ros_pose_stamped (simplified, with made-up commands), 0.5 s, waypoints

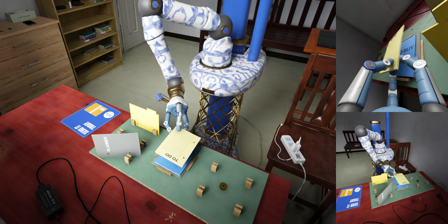R 517 42 840, 83 52 -20, -10 -22 -97, 12, tips 0 -3 144, 15 13 148, -15 12 147. Base. Camera 1037 323 1377, -67 -42 -61, -52 86 -2
pose: {position: {x: 0.5169, y: 0.0419, z: 0.8396}, orientation: {x: -0.703, y: 0.329, z: -0.344, w: 0.529}}
gripper: {position: 0.0123}
thumb: {thumb_x: 0.0000, thumb_y: -0.0029, thumb_z: 0.1437}
index: {index_x: 0.0153, index_y: 0.0128, index_z: 0.1480}
middle: {middle_x: -0.0155, middle_y: 0.0120, middle_z: 0.1474}
base: {forward: 0.0000, left: 0.0000, turn_left: 0.000}

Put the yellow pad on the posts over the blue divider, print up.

pose: {position: {x: 0.5148, y: 0.0395, z: 0.8360}, orientation: {x: -0.691, y: 0.344, z: -0.341, w: 0.537}}
gripper: {position: 0.0117}
thumb: {thumb_x: 0.0000, thumb_y: 0.0109, thumb_z: 0.1352}
index: {index_x: 0.0144, index_y: 0.0068, index_z: 0.1449}
middle: {middle_x: -0.0144, middle_y: 0.0067, middle_z: 0.1458}
